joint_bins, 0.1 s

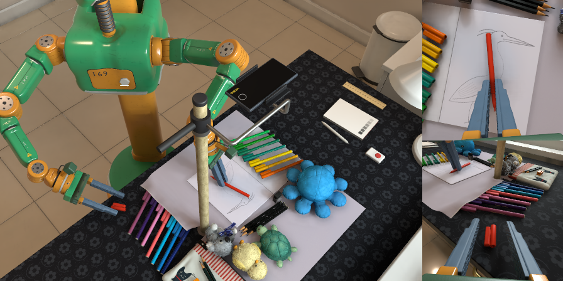R joints 82 28 -107 67 -10 35 -95, 472 41 770, 18 89 -42, 98 -20 0, 44. L joints -44 124 28 107 87 -66 -78, 385 339 760, 17 28 -94, 86 -50 1, 8. Torso joints 621. Camera 1017 323 1810, -60 -2 -80, -2 100 0

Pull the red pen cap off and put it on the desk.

128 128 128 128 128 128 128 140 128 128 128 128 128 128 128 1 128
